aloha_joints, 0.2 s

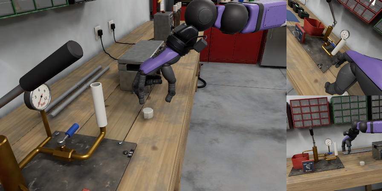R joints -43 17 82 24 -61 2, 466 361 1024, -2 9 -100, 95 30 1, 56, tips 15 11 122, 24 82 123, 6 83 123, -8 32 78, -19 32 71. Torso joints 511. Camera 340 863 1306, 26 -84 -47, -96 -28 -4
[-0.747, 0.298, 1.436, 0.418, -1.062, 0.041, 0.60, 0.015, 0.011, 0.122, 0.024, 0.082, 0.123, 0.006, 0.083, 0.123, -0.008, 0.032, 0.078, -0.019, 0.032, 0.071, 0.511]

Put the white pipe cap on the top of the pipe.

[-0.573, 0.293, 1.470, 0.122, -1.096, 0.085, 0.49, 0.015, 0.016, 0.122, 0.024, 0.080, 0.123, 0.006, 0.080, 0.123, -0.009, 0.031, 0.076, -0.018, 0.032, 0.069, 0.511]
